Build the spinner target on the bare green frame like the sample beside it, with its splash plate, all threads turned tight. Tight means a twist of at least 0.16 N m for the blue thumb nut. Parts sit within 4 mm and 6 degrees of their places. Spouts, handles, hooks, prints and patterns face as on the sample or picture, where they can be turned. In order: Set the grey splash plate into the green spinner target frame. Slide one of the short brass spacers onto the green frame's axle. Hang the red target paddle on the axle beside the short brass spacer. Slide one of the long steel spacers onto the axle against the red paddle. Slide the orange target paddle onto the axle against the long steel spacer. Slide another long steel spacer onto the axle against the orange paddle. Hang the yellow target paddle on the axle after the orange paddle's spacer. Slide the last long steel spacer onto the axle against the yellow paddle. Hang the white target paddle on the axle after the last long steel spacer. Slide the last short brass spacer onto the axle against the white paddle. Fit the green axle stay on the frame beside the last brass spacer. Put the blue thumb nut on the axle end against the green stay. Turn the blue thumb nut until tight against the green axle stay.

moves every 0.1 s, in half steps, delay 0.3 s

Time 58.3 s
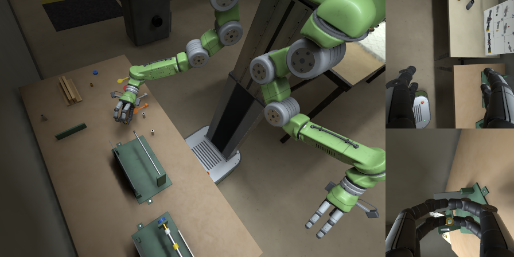C558 R445700369482525405510597524000t518491630i518505630m482513631r482487630e525651442 L632668269483586451422458454126t518574647i518426647m482426647r482574647e603640360

R507504496
hold
R503500501499500498500
hold
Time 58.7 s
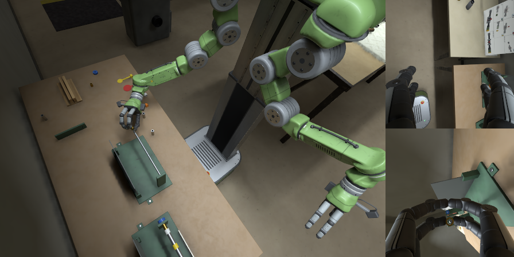C558 R451702365487517402521597514000t518491630i518505630m482513631r482487630e523652441 L632668269483586451422458454126t518574647i518426647m482426647r482574647e603640360

hold
hold
R500500500
hold
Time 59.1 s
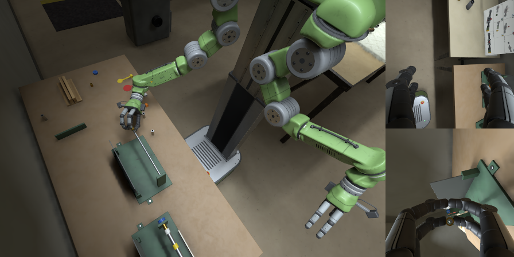C558 R451702364487517402522597514000t518491630i518505630m482513631r482487630e523653441 L632668269483586451422458454126t518574647i518426647m482426647r482574647e603640360

R502500499500498500500
R502500499
R502500496497498499500
R506500494497498499500
R508500493t500502499
R508500493
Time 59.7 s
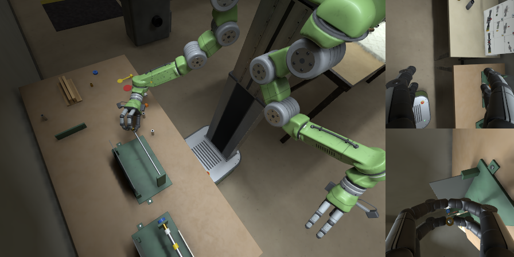C558 R451703364488517402522597514000t518491630i518505630m482513631r482487630e523653441 L632668269483586451422458454126t518574647i518426647m482426647r482574647e603640360

R506498494
Ri500497499
R502498499
hold
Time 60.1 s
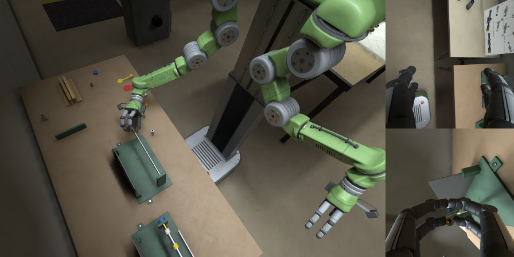C558 R452703362489516402522597513000t518492630i518505630m482513631r482487630e523653440 L632668269483586451422458454126t518574647i518426647m482426647r482574647e603640360

hold
hold
R503500498t500501499
R506500494
R512498488
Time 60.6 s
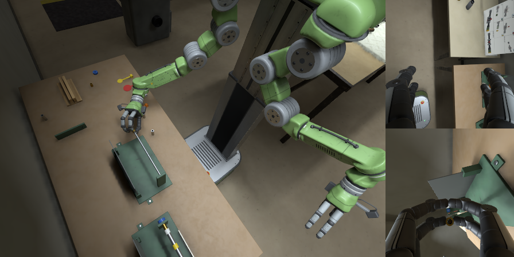C558 R452703362489516402522597513000t518492630i518504630m482513631r482487630e523653440 L632668269483586451422458454126t518574647i518426647m482426647r482574647e603640360

R515498482
R516498481
R515500482i500498498
R511500487t500498500i500503499m500500499r500501499
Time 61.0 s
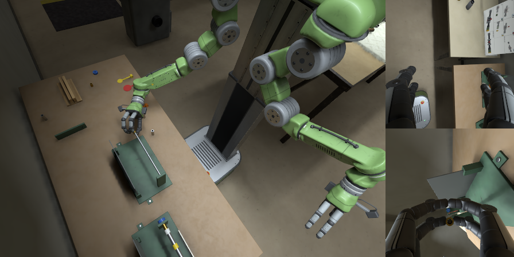C558 R454702359489516402522597513000t518491630i518504630m482513631r482487630e524653440 L632668269483586451422458454126t518574647i518426647m482426647r482574647e603640360

Rt500491501i500512501m500505500r500495500
R502498499t500486502i500518501m500508500r500492500
Rt500489500m500508500r500492500
hold
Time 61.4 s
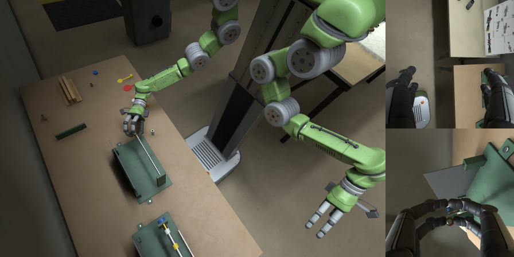C558 R456703356489516402522597513004t518488630i518508630m482514630r482486630e525653440 L632668269483586451422458454126t518574647i518426647m482426647r482574647e603640360

hold
hold
Rt500501500i500499500
hold
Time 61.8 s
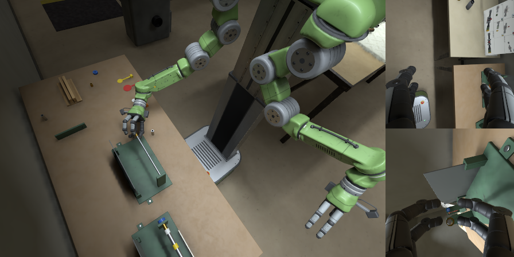C558 R456703356489516402522597513029t518477630i518523631m482522630r482478630e525653440 L632668269483586451422458454126t518574647i518426647m482426647r482574647e603640360

R500498504i500499500
R496498509
R490498518
R483498529502500499500
R476492545507498503500
R471482557513498506500t500497500i500503500m500503500r500497500
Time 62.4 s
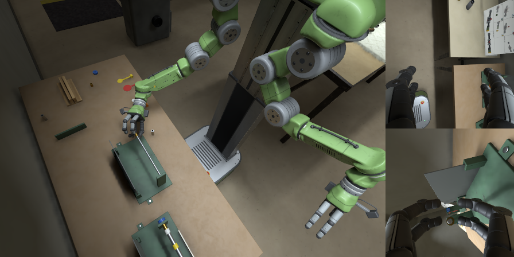C558 R455702357489516402522597513027t518478630i518522631m482522630r482478630e525653440 L632668269483586451422458454126t518574647i518426647m482426647r482574647e603640360

R472474566523496512500t500491501i500509500m500508500r500492500
R474472569533494515500t500489501i500511501m500510501r500490501
R476478568536492518500t500492501
R478486560536492518500r500495501
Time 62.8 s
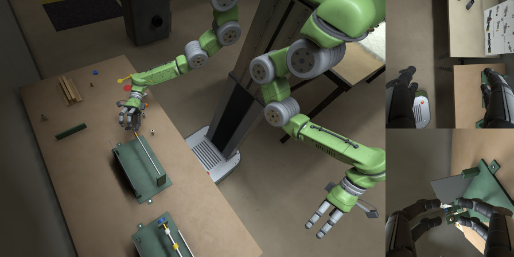C558 R451700366490522403519596520031t518477630i518523631m482524631r482476630e524652441 L632668269483586451422458454126t518574647i518426647m482426647r482574647e603640360

R482494544529494513500m500502501r500498501
R489498528519496507500
R497500514
hold
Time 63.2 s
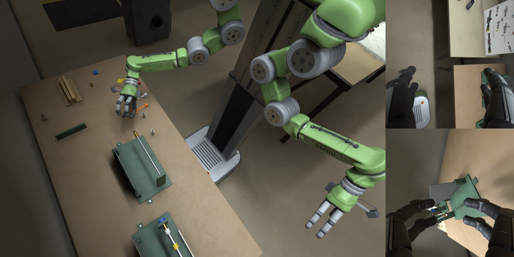C558 R445697380490545411506589545050t518467632i518533632m482532632r482467632e525647443 L632668269483586451422458454126t518574647i518426647m482426647r482574647e603640360

R501500502
hold
B499500500
B492497500
B478491500
B463484501
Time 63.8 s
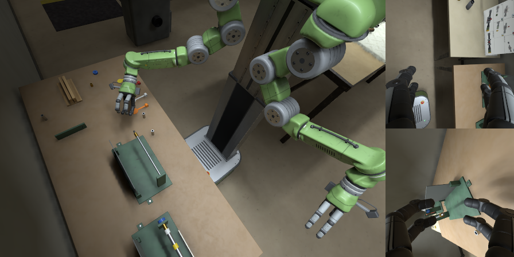C558 R445698382490548413504588548050t518467632i518533632m482533632r482467632e525647443 L632668269483586451422458454126t518574647i518426647m482426647r482574647e603640360

B452480501
R508492516498500501500 B448478501
B450478501
B458481501
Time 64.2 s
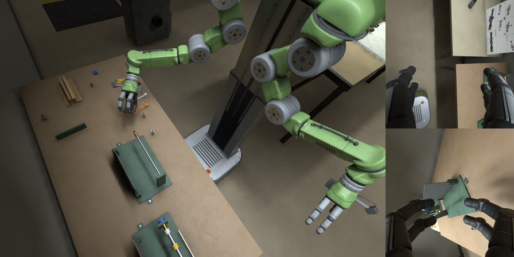C558 R448698387491549413504587549050t518467632i518533632m482533632r482467632e529647450 L635669274483586452421459454126t518574647i518426647m482426647r482574647e607640367

B470488500
B486495500
hold
hold
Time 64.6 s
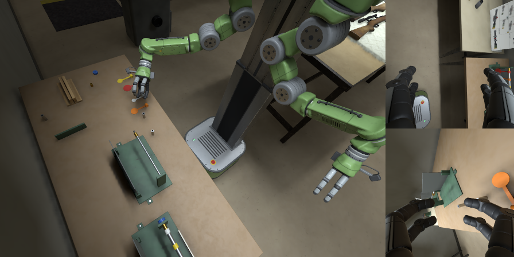C558 R461697411491548413503588548050t518467632i518533632m482533632r482467632e540647472 L649667299483585451422457454126t518574647i518426647m482426647r482574647e619640389

hold
hold
R504496511
hold
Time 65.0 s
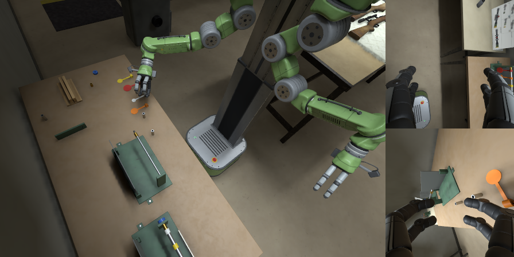C558 R461698410491549413504587549050t518467632i518533632m482533632r482467632e540647472 L649668298483586451422458454126t518574647i518426647m482426647r482574647e620640389

hold
hold
hold
hold
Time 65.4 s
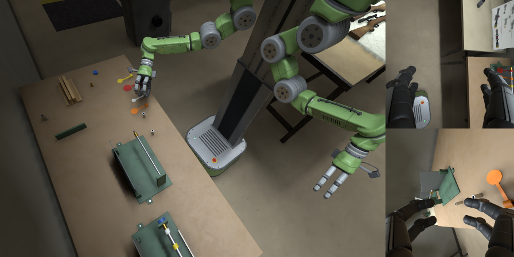C558 R461697411491548413504588548050t518467632i518533632m482533632r482467632e541647472 L649667299483586451422458454126t518574647i518426647m482426647r482574647e620640389

R495500508504498502500
R492502521510496505500
R483506538521494508500
R476510549531490512500
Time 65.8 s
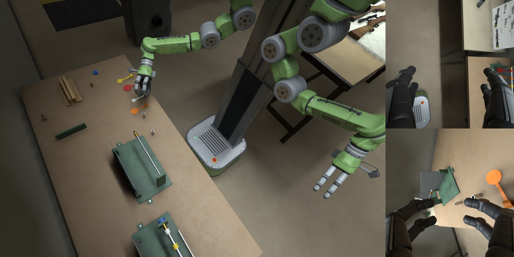C558 R461698411491549413504587548050t518467632i518533632m482533632r482467632e541647473 L649668299483586451422458454126t518574647i518426647m482426647r482574647e620640389

R468514559540484516500
R463518567545482517500
R462522572549480515500
R463526571549478512500
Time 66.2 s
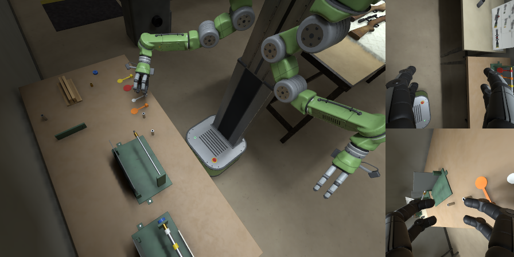C558 R457700419492562422495578562050t518467632i518533632m482533632r482467632e536645473 L649668299483586451422458454126t518574647i518426647m482426647r482574647e620640389

R464528568548476511500
R465532566548474511500
R466538563547474509500
R466542560546474507500
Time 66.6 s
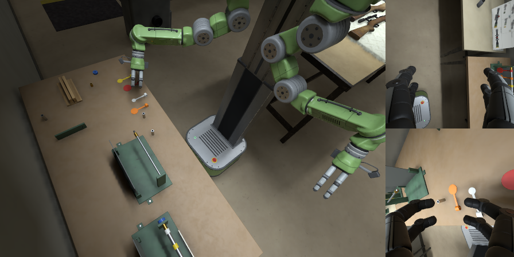C558 R450705432494581442479556580050t518467632i518533632m482533632r482467632e530643473 L649668299483586451422458454126t518574647i518426647m482426647r482574647e620640389

R469544556545474505500
R473544549543474502500
R480540536537478499500
R486534523528482500500
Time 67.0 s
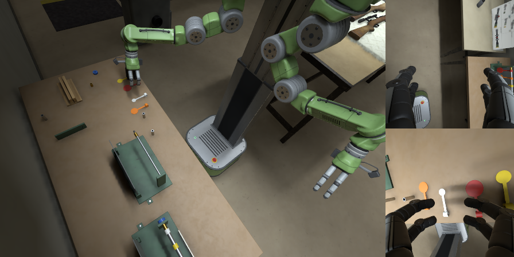C558 R442714447498596474459523588050t518467632i518533632m482533632r482467632e518642470 L649668299483586451422458454126t518574647i518426647m482426647r482574647e620640389

R494524513517490501500
R501512506508496502500
R504504502503498501500
hold
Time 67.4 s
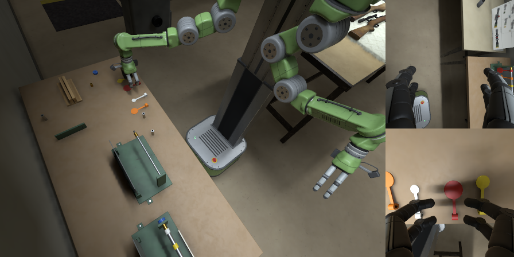C558 R438722455501600497446503584050t518467632i518533632m482533632r482467632e512642468 L649668299483586451422458454126t518574647i518426647m482426647r482574647e620640389

R500500500
hold
hold
R501500502
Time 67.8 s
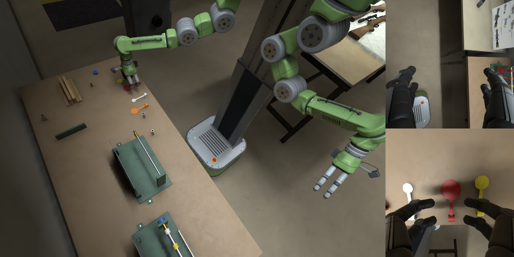C558 R438723455500600499445501583050t518467632i518533632m482533632r482467632e512642467 L649668299483586451422458454126t518574647i518426647m482426647r482574647e620640389

hold
hold
hold
hold
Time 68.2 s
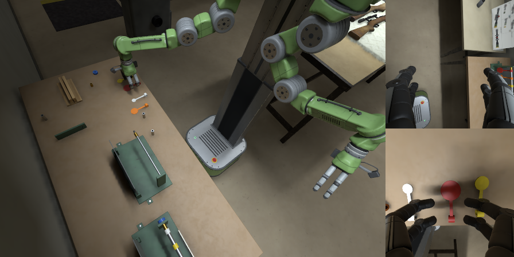C558 R438723455500600499445501583050t518467632i518533632m482533632r482467632e512642467 L649668299483586451422458454126t518574647i518426647m482426647r482574647e620640389

R501504502501500502500
R502510503
R502522503
R500530504500498500500
R499536503
R499534503
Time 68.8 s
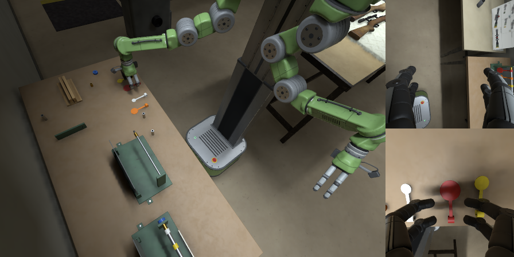C558 R438725456500600499445500583050t518467632i518533632m482533632r482467632e512643467 L649668299483586451422458454126t518574647i518426647m482426647r482574647e620640389

R501528502
R501518502501500502500
R503510501
hold
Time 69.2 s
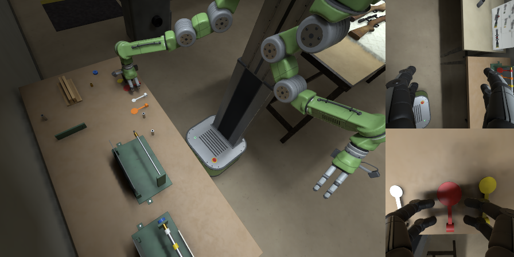C558 R438731456500600500444500583050t518467632i518533632m482533632r482467632e510644467 L649668299483586451422458454126t518574647i518426647m482426647r482574647e620640389

hold
hold
hold
Rt500506499i500495499m500495499r500505499
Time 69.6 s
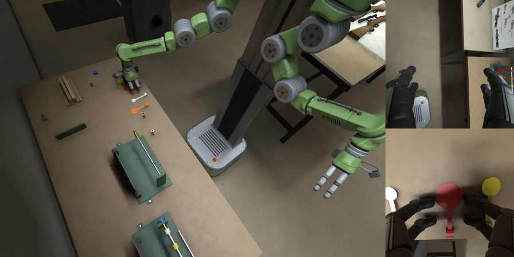C558 R437733456499600500444499583050t518467632i518533632m482533632r482467631e509644467 L649668299483586451422458454126t518574647i518426647m482426647r482574647e620640389

hold
Rt500504499
Rt500504500i500495500m500495500r500505500
Rt500506500i500495500m500495500r500505500
R503502501t500501500i500500499m500495500r500505500
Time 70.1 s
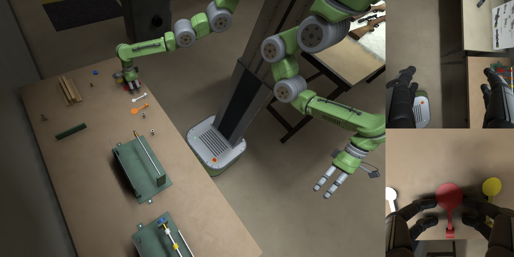C558 R438734456499600500444499583042t518472631i518529631m482529631r482471630e509644467 L649668299483586451422458454126t518574647i518426647m482426647r482574647e620640389

Rt500499500m500495500r500505500
Rm500495500r500505500
Rt500499500m500495500r500505500
Rm500495500r500505500
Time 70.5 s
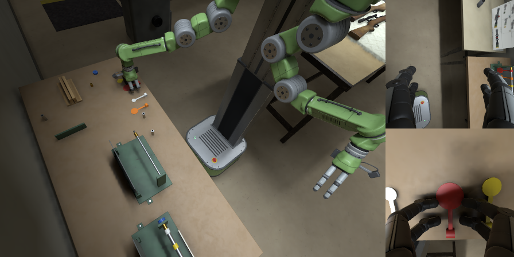C558 R438734456499600500444499583039t518474631i518529631m482524631r482476630e509644467 L649668299483586451422458454126t518574647i518426647m482426647r482574647e620640389

Rm500495500r500505500
Rm500495500r500504500
Rm500495500r500504500
Ri500500501m500495500r500504500
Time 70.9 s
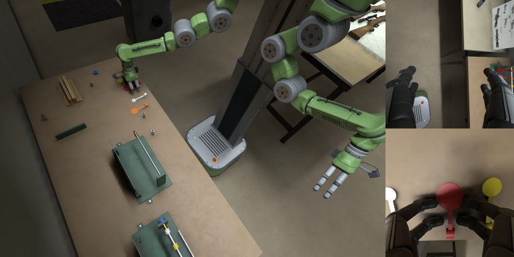C558 R437734456499600500444500583040t518473630i518529630m482518630r482482630e509644467 L649668299483586451422458454126t518574647i518426647m482426647r482574647e620640389

Rm500495500r500504500
Rm500496500r500504500
Rm500495500r500504500
Rm500501500r500502500
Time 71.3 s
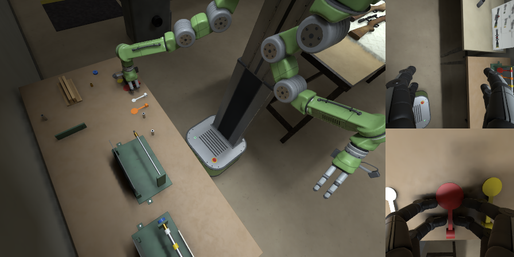C558 R438734456499600500444500583040t518473630i518529630m482512630r482487630e509644467 L649668299483586451422458454126t518574647i518426647m482426647r482574647e620640389

Rt500508498i500494498m500495497r500504497
Rt500512497i500488496m500490494r500509494
Rt500513496i500484494m500485491r500513492
hold
Rt500510496i500487495m500487492r500511494
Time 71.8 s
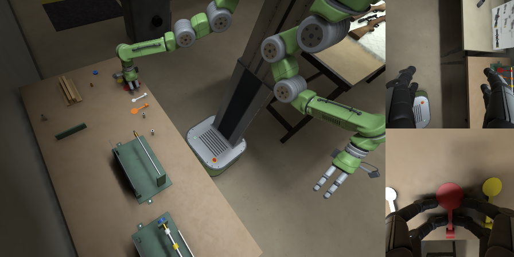C558 R438734456499600500444500583036t518475630i518528630m482510630r482490629e509644467 L649668299483586451422458454126t518574647i518426647m482426647r482574647e620640389

R501500502t500507497i500491498m500491495r500506497
R501490502t500504499i500496500m500495498r500502500
R501474502
R501458502
R504448502i500495498r500503498
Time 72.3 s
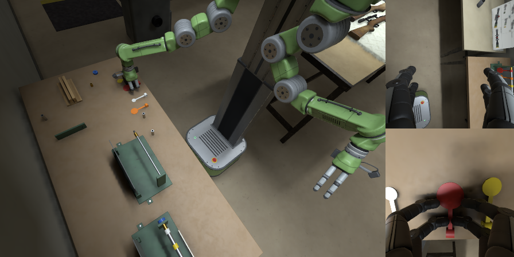C558 R438733456499600500444500583035t518476631i518527630m482510630r482491630e510644467 L649668299483586451422458454126t518574647i518426647m482426647r482574647e620640389

R503450501
R500462500
R501480502
R501492502
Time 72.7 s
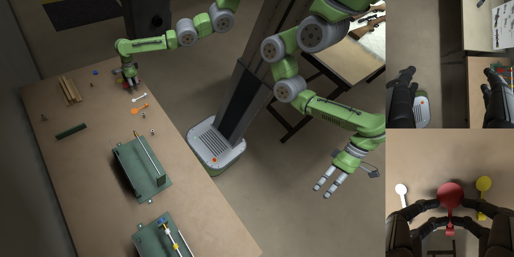C558 R438724456499600500444499583035t518476631i518527630m482509630r482491630e512642467 L649668299483586451422458454126t518574647i518426647m482426647r482574647e620640389

hold
hold
hold
hold
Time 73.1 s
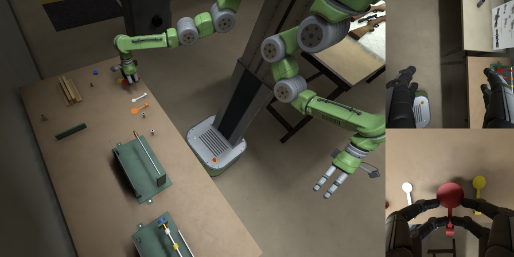C558 R438722456499600500444500583035t518476631i518527630m482509630r482491630e512642467 L649668299483586451422458454126t518574647i518426647m482426647r482574647e620640389

B500499500
B499491500
B498478500
B498466500
B498464500
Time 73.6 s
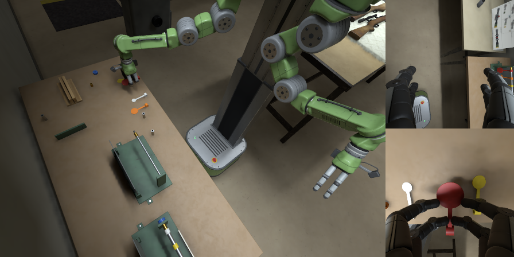C558 R438721457499600500444499583035t518476631i518527630m482509630r482491630e512642468 L649668299483586451422458454126t518574647i518426647m482426647r482574647e619640390

B498473499
hold
hold
hold
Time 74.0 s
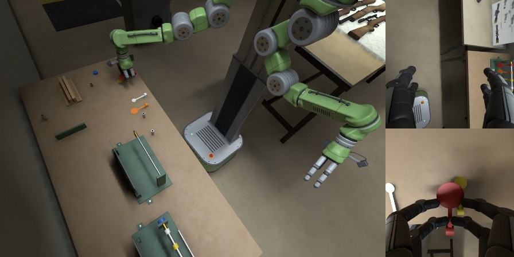C558 R429722469500600500444500583035t518476631i518527630m482509630r482491630e504642479 L640667312483585451422458454126t518574647i518426647m482426647r482574647e611640401

hold
hold
hold
hold
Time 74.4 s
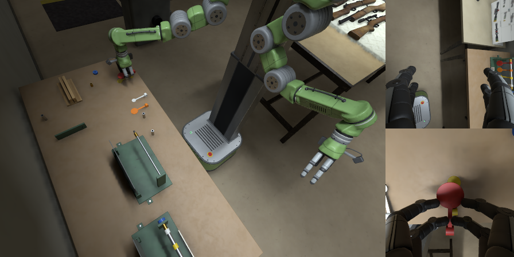C558 R430721467499600500444499583035t518476631i518527630m482509630r482491630e505642479 L641668310483586452422458454126t518574647i518426647m482426647r482574647e612640400

hold
hold
hold
R508490490499494503500
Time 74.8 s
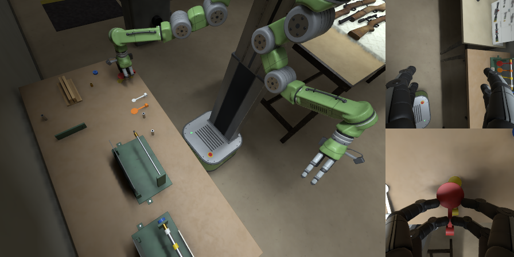C558 R429722469500600500444500583035t518476631i518527630m482509630r482491630e504642479 L640667311483586451422458454126t518574647i518426647m482426647r482574647e611640401

R509486488498488504500
R510482482497476507500
R511478475496464509500t500505497i500496499m500496498
R514478466495454515500
